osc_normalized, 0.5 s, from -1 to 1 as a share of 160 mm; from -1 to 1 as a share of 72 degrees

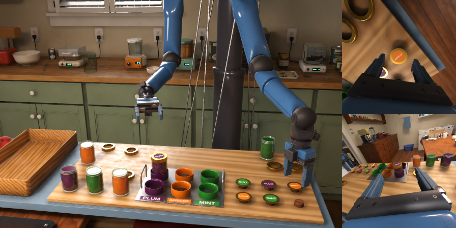R 510 113 184, 55 82 -17, 83 -56 0, 86. L 316 688 68, 0 -1 -100, 25 97 -1, 74. Base. Camera 1359 1242 731, -61 -71 -36, -76 66 -2

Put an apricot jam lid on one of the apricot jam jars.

[0.000, 0.000, 0.000, 0.000, 0.000, 0.000, -0.83, -0.005, -0.004, -0.033, 0.003, -0.001, 0.000, -0.58, 0.000, 0.000, 0.000]
